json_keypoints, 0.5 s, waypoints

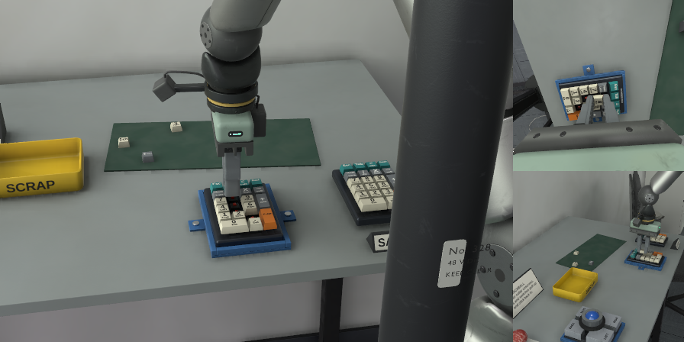R 520 185 59, 1 1 -100, 100 -5 1, 18. Camera -424 318 647, 84 -15 -51, -18 -98 0
{"arm": {"points": [519.5, 182.9, 178.9, 501.4, 185.5, 58.8, 539.1, 183.6, 59.0]}}

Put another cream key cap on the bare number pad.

{"arm": {"points": [512.3, 179.3, 164.3, 495.9, 180.9, 44.3, 528.7, 180.9, 44.3]}}
